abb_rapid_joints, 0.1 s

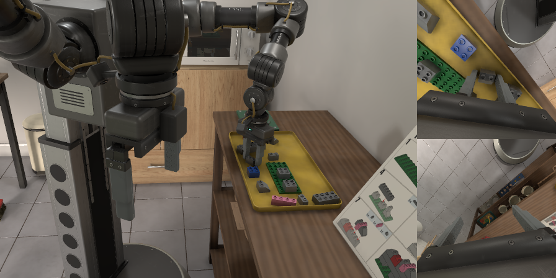R joints -20 133 22 109 -70 36 132, 429 -468 322, 0 0 -100, 0 100 0, 110. L joints 96 21 -121 121 -62 -9 -111, 411 168 22, 0 0 -100, -89 46 0, 42. Torso joints 730. Base. Camera 646 -823 603, -32 83 -46, 92 38 4
T_ROB_R: MoveAbsJ [-19.8,133.4,21.7,109.5,-70.2,36.1,132.1], vmax, fine, tool0;
T_ROB_R: g_MoveTo 110.0;
T_ROB_L: MoveAbsJ [96.3,21.0,-121.1,121.3,-62.2,-9.2,-111.0], vmax, fine, tool0;
T_ROB_L: g_MoveTo 41.5;
Set_torso [730.2];
Set_base [0.0,0.0,0.0];

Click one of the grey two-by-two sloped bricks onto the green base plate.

T_ROB_R: MoveAbsJ [-20.0,133.2,21.7,109.6,-70.0,35.7,132.2], vmax, fine, tool0;
T_ROB_L: MoveAbsJ [96.1,20.9,-121.5,120.9,-61.8,-9.5,-111.3], vmax, fine, tool0;
Set_torso [732.8];
